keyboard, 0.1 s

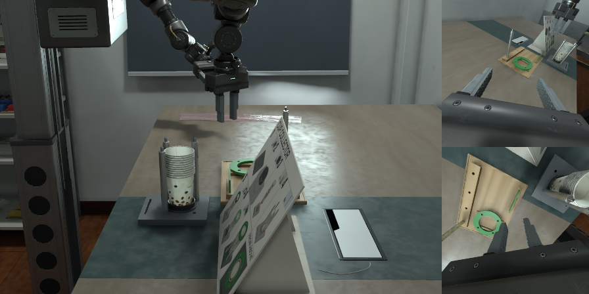R 12 401 1405, -1 100 0, -79 0 -61, 32. L -4 411 1882, 43 31 -85, -89 -2 -46, 88. Base. Camera 625, 0 33 94, 100 1 0

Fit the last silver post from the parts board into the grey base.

R> d13 w12 q4
